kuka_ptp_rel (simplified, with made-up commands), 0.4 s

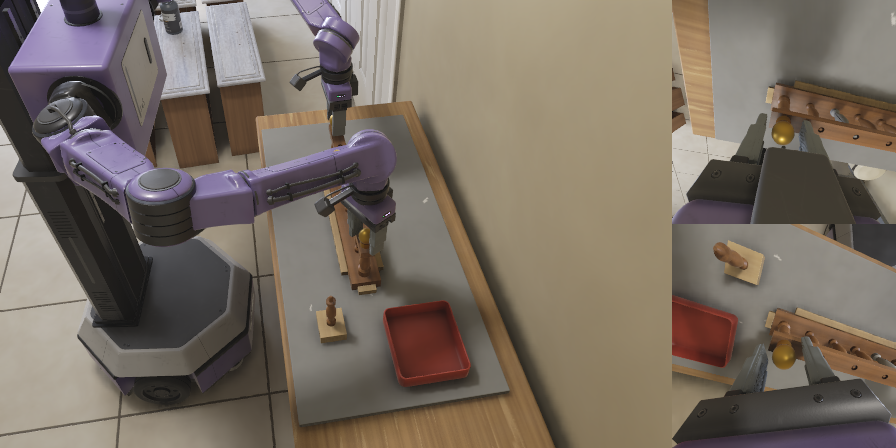R joints 105 52 69 85 70 98 143, 568 -314 143, 0 0 -100, -60 80 0, 48. L joints 109 17 66 85 84 89 -134, 522 32 143, 0 0 -100, 18 -98 0, 48. Torso joints 638. Base. Camera 487 -1022 988, 2 66 -75, 100 -3 0

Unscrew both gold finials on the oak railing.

R: PTP_REL {A1 -0.06, A2 -0.07, A3 -0.02, A4 -0.21, A5 0.07, A6 -0.01, A7 -0.13}
R: GRIP(0.2)
L: PTP_REL {A1 -0.03, A2 0.06, A3 0.00, A4 0.10, A5 -0.14, A6 -0.23, A7 0.24}
L: GRIP(18.0)
